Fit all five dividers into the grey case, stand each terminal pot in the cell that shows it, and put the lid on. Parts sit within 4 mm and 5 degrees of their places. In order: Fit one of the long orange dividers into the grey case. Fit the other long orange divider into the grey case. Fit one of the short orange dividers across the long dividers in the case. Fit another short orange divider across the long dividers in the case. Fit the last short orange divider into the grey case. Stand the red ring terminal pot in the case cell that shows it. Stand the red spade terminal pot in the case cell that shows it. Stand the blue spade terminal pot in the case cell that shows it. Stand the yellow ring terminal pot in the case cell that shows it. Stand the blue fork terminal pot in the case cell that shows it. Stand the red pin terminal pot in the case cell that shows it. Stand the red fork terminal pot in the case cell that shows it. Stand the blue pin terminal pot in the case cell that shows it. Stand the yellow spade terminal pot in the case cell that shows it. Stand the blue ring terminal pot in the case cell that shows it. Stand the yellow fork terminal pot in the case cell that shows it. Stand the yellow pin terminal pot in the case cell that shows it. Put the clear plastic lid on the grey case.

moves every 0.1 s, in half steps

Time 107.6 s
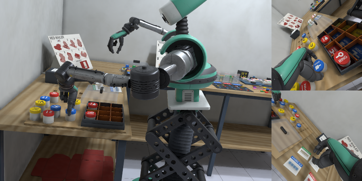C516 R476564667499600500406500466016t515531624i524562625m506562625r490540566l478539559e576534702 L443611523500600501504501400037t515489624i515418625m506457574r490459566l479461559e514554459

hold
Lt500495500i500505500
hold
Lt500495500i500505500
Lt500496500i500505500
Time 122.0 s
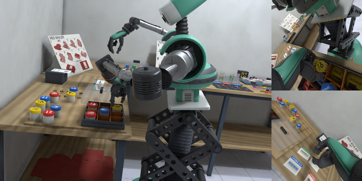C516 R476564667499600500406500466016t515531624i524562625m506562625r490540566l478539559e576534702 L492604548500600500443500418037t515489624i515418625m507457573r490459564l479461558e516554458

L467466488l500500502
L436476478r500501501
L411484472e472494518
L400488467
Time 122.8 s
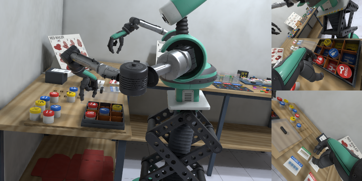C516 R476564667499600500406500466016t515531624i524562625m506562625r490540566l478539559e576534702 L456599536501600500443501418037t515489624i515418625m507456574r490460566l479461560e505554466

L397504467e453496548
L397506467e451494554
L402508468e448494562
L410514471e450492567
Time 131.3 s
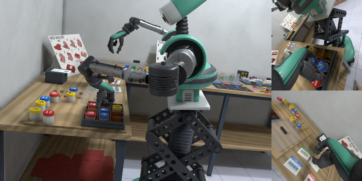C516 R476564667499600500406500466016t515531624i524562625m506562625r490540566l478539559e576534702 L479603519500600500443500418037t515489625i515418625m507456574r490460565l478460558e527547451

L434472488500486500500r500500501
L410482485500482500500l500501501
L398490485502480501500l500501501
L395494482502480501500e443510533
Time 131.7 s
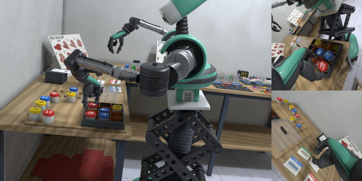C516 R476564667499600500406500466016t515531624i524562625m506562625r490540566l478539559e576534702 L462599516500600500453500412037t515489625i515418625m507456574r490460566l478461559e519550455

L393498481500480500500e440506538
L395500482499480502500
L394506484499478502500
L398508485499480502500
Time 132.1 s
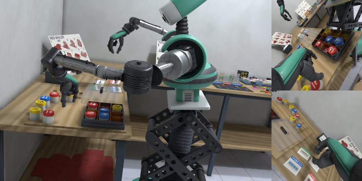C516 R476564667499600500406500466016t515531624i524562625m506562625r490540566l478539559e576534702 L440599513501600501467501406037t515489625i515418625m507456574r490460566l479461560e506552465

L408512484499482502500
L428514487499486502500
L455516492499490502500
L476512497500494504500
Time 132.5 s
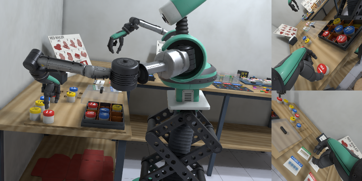C516 R476564667500600500406500466016t515531624i524562625m506562625r490540566l478539559e576534702 L425602511501600500476501403037t515489625i515418625m507456574r490460566l479461560e496553475

L488508497
L494504498499498502500
hold
hold
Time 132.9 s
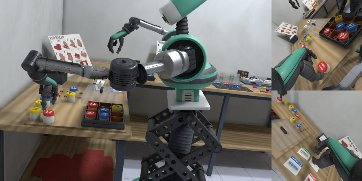C516 R476564667499600500406500466016t515531624i524562625m506562625r490540566l478539559e576534702 L423603510500600500478500402037t515489625i515418625m507456574r490460566l479461560e496553476

hold
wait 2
L501508498
L501518498
L501528498
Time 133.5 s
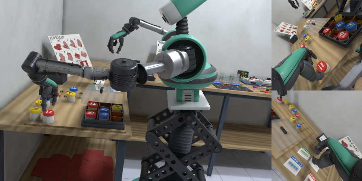C516 R476564667499600500406500466016t515531624i524562625m506562625r490540566l478539559e576534702 L423605510500600500478500402037t515489625i515418625m507456574r490460566l479461560e496554476

L500530500
L500528500
L500520500
L500510500
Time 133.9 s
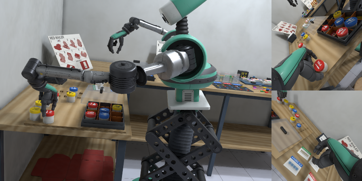C516 R476564667500600500406500466016t515531624i524562625m506562625r490540566l478539559e576534702 L423610510500600500478500402037t515489625i515418625m507456574r490460566l479461560e496556477

hold
hold
Lt500498500i500503500
Lt500496500i500505500
Lt500496500i500505500
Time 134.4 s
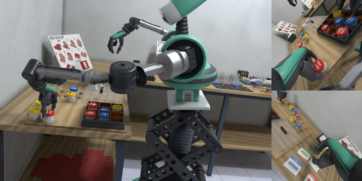C516 R476564667499600500406500466016t515531624i524562625m506562625r490540566l478539559e576534702 L423611510500600500478500402033t515486625i515421625m507456574r490460566l479461560e496556477

Lt500496500i500505500
Lt500496500i500505500
Lt500496500i500505500
Lt500496500i500505500
Lt500497499i500503499
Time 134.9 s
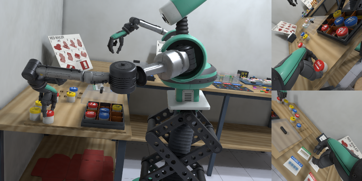C516 R476564667499600500406500466016t515531624i524562625m506562625r490540566l478539559e576534702 L423611510500600500478500402027t515483625i515426626m507456574r490460566l479461560e496556477

Lt500493499i501507499m500500498r500500498l500500498
Lt501489498i502511498m500500497r500500497l501500497
L500496500t501488498m500500497
L502482501t501487498i501512498m500500497r500500497l501499497
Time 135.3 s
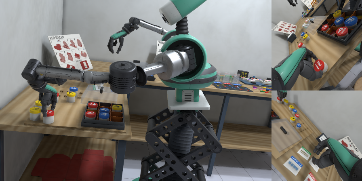C516 R476564667500600500406500466016t515531624i524562625m506562625r490540566l478539559e576534702 L423610510500600500478500402025t515482624i516427625m507456571r490460563l479461557e496556477

L502464504500498500500m500500497r500500497e505482489
L514448516500486500500m500500497l500500498e521478468
L526438533500474500500m500500497r500500497l500500498e536480452
L541444550500466500500e547484445
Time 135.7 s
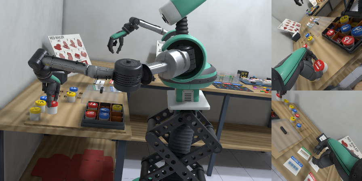C516 R476564667500600500406500466016t515531624i524562625m506562625r490540566l478539559e576534702 L426600515499600499491499400025t515482624i515427625m507456567r490460560l479460554e500552471

L552458564501464498500m500500497r500499497l500499498e549488450
L556472572501464498500e546488458
L558480573501464498500m500500497r500499498l500499498
L558484576503464499500
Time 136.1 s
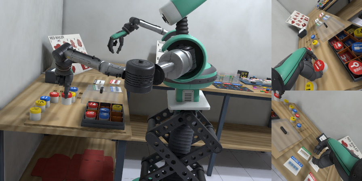C516 R476564667500600500406500466016t515531624i524562625m506562625r490540566l478539559e576534702 L438594529500600499517499401025t515482624i515427625m507456564r490459557l478459552e509550462

L558488576503464499500
L558492576501464498500m500499499r499499499l500499499
L560496574501464498500
L560498574500464500500
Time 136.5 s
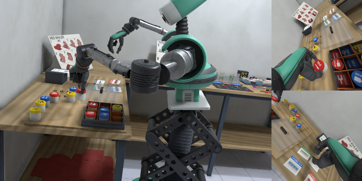C516 R476564667500600500406500466016t515531624i524562625m506562625r490540566l478539559e576534702 L450593545500600500542500409026t515482624i515427625m507455563r490458556l478458551e513548459

L557502574500464500500
L553506570503466499500
L546510558503470499500
L532512539501478498500
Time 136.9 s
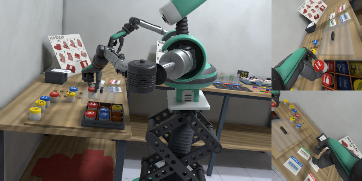C516 R476564667500600500406500466016t515531624i524562625m506562625r490540566l478539559e576534702 L461595558499600500561500421026t515482624i515427625m507455563r490458556l478458551e511550461

L516510522501486498500e486500510
L508508510
L504504505500496500500
hold
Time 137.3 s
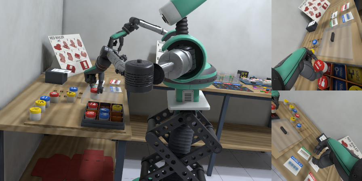C516 R476564667500600500406500466016t515531624i524562625m506562625r490540566l478539559e576534702 L462596561500600500565500424026t515482624i515427625m507455563r490458556l478458551e509550462

L502500501
hold
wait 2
L498508499
L497520501
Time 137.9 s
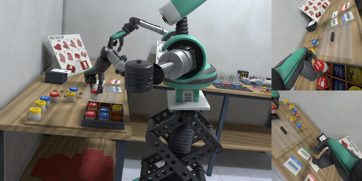C516 R476564667499600500406500466016t515531624i524562625m506562625r490540566l478539559e576534702 L462597561500600500565500424026t515482624i515427625m507455563r490458556l478458551e509550462

L499534502
L499542502
L500544500
L500538500
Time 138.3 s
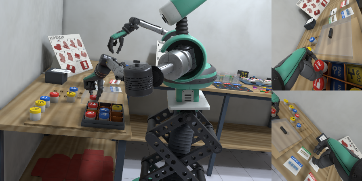C516 R476564667500600500406500466016t515531624i524562625m506562625r490540566l478539559e576534702 L462606561500600500565500424026t515482624i515427625m507455563r490458556l478458551e509553463

L500530500
L500522500
hold
L500502500
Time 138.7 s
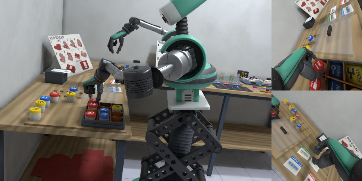C516 R476564667499600500406500466016t515531624i524562625m506562625r490540566l478539559e576534702 L462610561500600500565500424026t515482624i515427625m507455563r490458556l478458551e509555463

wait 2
Lt501494499i501506499
Lt501500500i500501500
Lt500501500i500499500
Lt500501500i500498500
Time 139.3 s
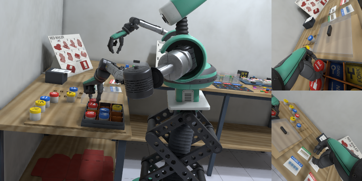C516 R476564667499600500406500466016t515531624i524562625m506562625r490540566l478539559e576534702 L462610561500600500565500424029t515484624i515426625m507455563r490458556l478458551e509555463

Lt500502500i500498500
Lt500503500i500497500
Lt500506500i500493500m500501504r500500503l500501503
Lt500504500m500501506r500501504
Lm500500506r501503505l501502506
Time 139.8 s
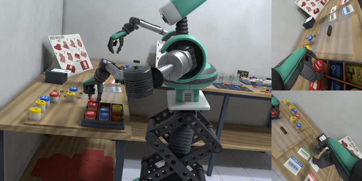C516 R476564667499600500406500466016t515531624i524562625m506562625r490540566l478539559e576534702 L462610561500600500565500424037t515489624i515419625m507456567r490459559l478459553e509555463

Lm500500506r500501505l500501503
L501490498m500500505r500500504l500500503
L503472499m499501504r500499503l500500502
L494458501r500500502
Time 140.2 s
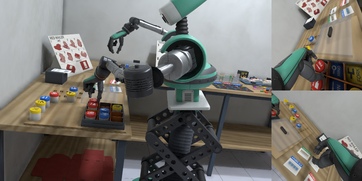C516 R476564667500600500406500466016t515531624i524562625m506562625r490540566l478539559e576534702 L462606561500600500565500424037t515489624i515418625m506457573r490459564l478460558e509554463

L483456504t500499500m500500501r500500502
L457464508m500500501l501500501
L424476515e460492533
L397486520500502500500
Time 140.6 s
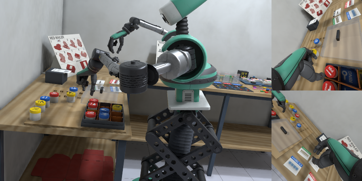C516 R476564667499600500406500466016t515531624i524562625m506562625r490540566l478539559e576534702 L451600563500600500565500424036t515489624i515418625m506457574r490460566l479460559e504552466

L387492520l500501501
L387496520
L386500522
L392506521502500501500
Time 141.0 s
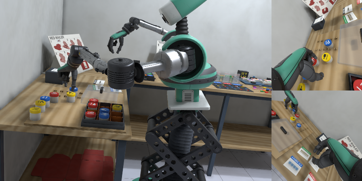C516 R476564667499600500406500466016t515531624i524562625m506562625r490540566l478539559e576534702 L427599568501600500564499424036t515489624i515418625m506457574r490460566l478461559e493553479

L397512520e460502569
L419514515
L449514510
L473516504499500502500
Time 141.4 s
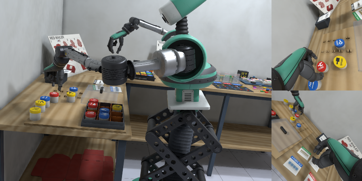C516 R476564667500600500406500466016t515531624i524562625m506562625r490540566l478539559e576534702 L412602571501600500564500423036t515489624i515418625m506457574r490460566l478461559e487554491

L486510500
hold
L498502499
hold
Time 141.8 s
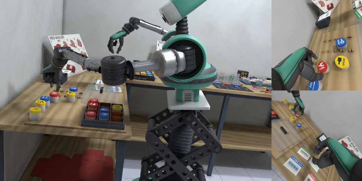C516 R476564667499600500406500466016t515531624i524562625m506562625r490540566l478539559e576534702 L411603571500600500564500423036t515489624i515418625m506457574r490460566l478461559e486555493

L500500500
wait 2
L500508500
L501518498
L501528498
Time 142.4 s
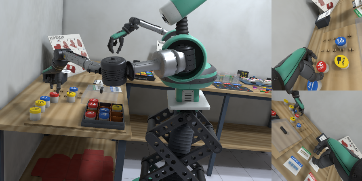C516 R476564667499600500406500466016t515531624i524562625m506562625r490540566l478539559e576534702 L411606571500600500564500423036t515489624i515418625m506457574r490460566l478461559e486555493

L498530499
L500526500
L500520500
L500510500
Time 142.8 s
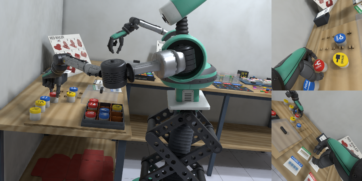C516 R476564667500600500406500466016t515531624i524562625m506562625r490540566l478539559e576534702 L411611571500600500564500423036t515489624i515418625m506457574r490460566l478461559e487558494

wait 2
Lt500497500i500503500
Lt500495500i500505500
Li500505500
Lt499496500i500505500
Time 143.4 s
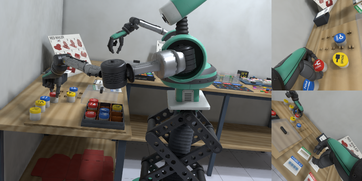C516 R476564667500600500406500466016t515531624i524562625m506562625r490540566l478539559e576534702 L411611571500600500564500423030t515484624i515423625m506457574r490460566l478461559e487558494

Lt500496500i500505500
Lt500496500i500505500
Lt500501500i500501500
Lt500497499i500504499m500500499
Lt501492499i501509499m500500497r500500498l500499498
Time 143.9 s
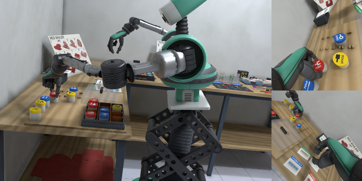C516 R476564667500600500406500466016t515531624i524562625m506562625r490540566l478539559e576534702 L411611571500600500564500423027t515483624i515426625m506457574r490460566l478461559e487558494

Lt501488498i501512498r500500497l501500497
L500496500m500500497l501499497
L501480498t501487498i501512498m500500497r500500497l501499498
L505460496m500500497r500500497l501499498
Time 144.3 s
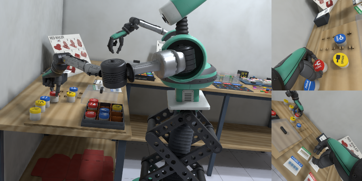C516 R476564667500600500406500466016t515531624i524562625m506562625r490540566l478539559e576534702 L411608570500600500564500423025t515482624i515427625m506457570r490460562l479460556e487558494

L524442485m500500497l500500498
L547434468m500500497r500500497l500500498e521468442
L569442452
L583456441m500500497r500499497l500499498
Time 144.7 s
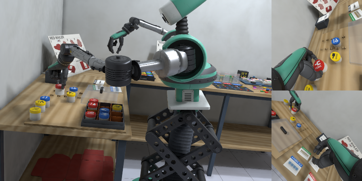C516 R476564667500600500406500466016t515531624i524562625m506562625r490540566l478539559e576534702 L421597563499600500564500423025t515482624i515427626m506457566r490460559l479460554e491552483

L590472437
L590480437
L592488435498500499500m500499498r500499498l500499498
L592492435
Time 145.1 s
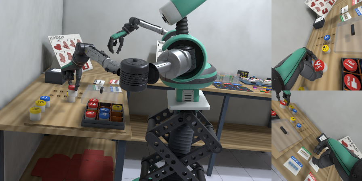C516 R476564667500600500406500466016t515531624i524562625m506562625r490540566l478539559e576534702 L440593550499600500565500424025t515482624i515427626m506456563r490458557l478458551e505550465

L593496436
L593500436t500488498m500499499r499498499
L586506441
L576510449
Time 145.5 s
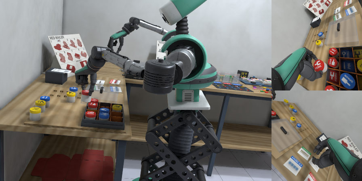C516 R476564667500600500406500466016t515531624i524562625m506562625r490540566l478539559e576534702 L458593537499600500565501424026t515482624i515427626m506455562r490457556l478458551e524546453

L554514464499498497500
L531512477
L514510490
L506506494
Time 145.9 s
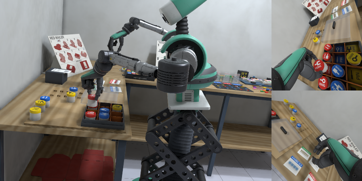C516 R476564667500600500406500466016t515531624i524562625m506562625r490540566l478539559e576534702 L464595533500600500566500424026t514482624i515427626m506455562r490457556l478458551e534543449

L504502498
L503500499
hold
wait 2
L497508501
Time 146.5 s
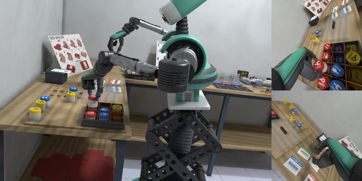C516 R476564667499600500406500466016t515531624i524562625m506562625r490540566l478539559e576534702 L465596532500600500565500424026t514482624i515427626m506455562r490457556l478458551e534543449

L497520501
L499534502
L500544500
L500546500
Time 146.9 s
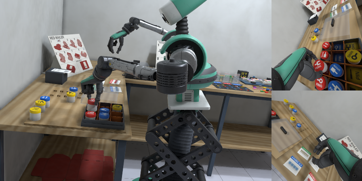C516 R476564667499600500406500466016t515531624i524562625m506562625r490540566l478539559e576534702 L464602533500600500565500424026t514482624i515427626m506455562r490457556l478458551e533544449

L500540500
L500530500
L501522498
L500510500
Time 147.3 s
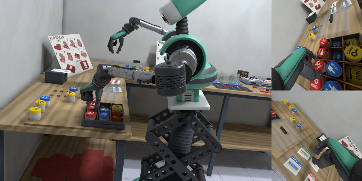C516 R476564667499600500406500466016t515531624i524562625m506562625r490540566l478539559e576534702 L464609533500600500565500424026t514482624i515427626m506455562r490457556l478458551e532546450

L500504500
L500500500
hold
Lt501491499i501509498
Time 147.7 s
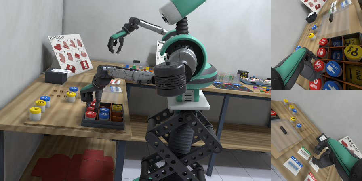C516 R476564667499600500406500466016t515531624i524562625m506562625r490540566l478539559e576534702 L464610533500600500565500424026t514482624i515427626m506455562r490457556l478458551e532546450

Lt500497500i500503500
Lt500501500i500499500
Lt500501500i500499500
Lt500502500i500498500
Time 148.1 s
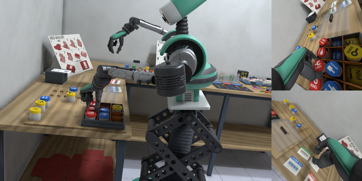C516 R476564667499600500406500466016t515531624i524562625m506562625r490540566l478539559e576534702 L464610533500600500565500424029t514484624i515425626m506455562r490457556l478458551e532546450

Lt500502500i500498500
Lt500505500i500493500m500501502r500501501l500501501
Lt500505500i500493500m500501506r500501502
Lm500500507r500502506l501502505
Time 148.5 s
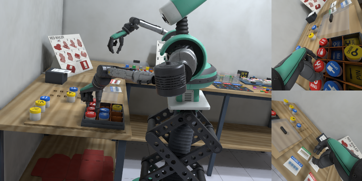C516 R476564667499600500406500466016t515531624i524562625m506562625r490540566l478539559e576534702 L464610533500600500565500424036t514488624i515419626m506456566r490458557l478459552e532546450

Lt501501500m500500506r500501504l501501504
L500496500m500500506r500501507l501501506
L500482500m500501505r500501505
L500466500r500502503l500501504
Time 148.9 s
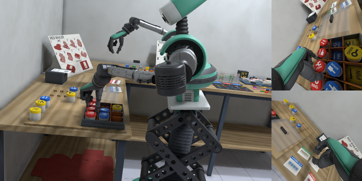C516 R476564667500600500406500466016t515531624i524562625m506562625r490540566l478539559e576534702 L464608533500600500565500424037t515489624i515418626m506456573r490460565l479460558e532546449

L491458503r500500502
L476458508500502500500r500500501
L445468519500506500500e449504517
L416480527500506500500e423514531
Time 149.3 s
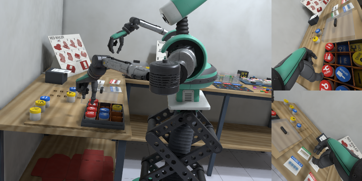C516 R476564667499600500406500466016t515531624i524562625m506562625r490540566l478539559e576534702 L456600535500600500563500423037t515489624i515418626m506457574r490460566l478461560e528546451

L398488532500506500500e414522542
L395492535502508501500e413522551
L394494536502508501500
L395500535502508501500
